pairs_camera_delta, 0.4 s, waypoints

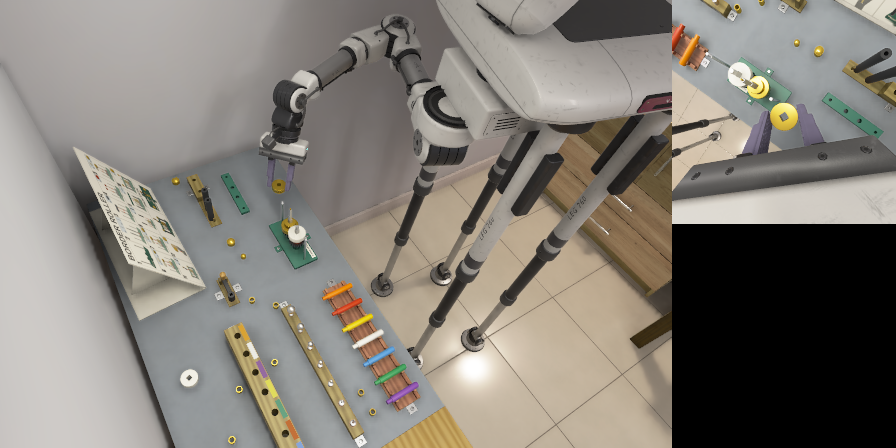R -145 -103 1196, -18 86 48, -97 -23 5, 36. Base. Camera 1056, 10 -58 -81

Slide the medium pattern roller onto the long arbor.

position x=+35 y=+42 z=-57 rotation rx=+2.0 ry=-13.1 rz=-18.3 grip=-36 | base forward=+0 left=+0 turn_left=+0.0
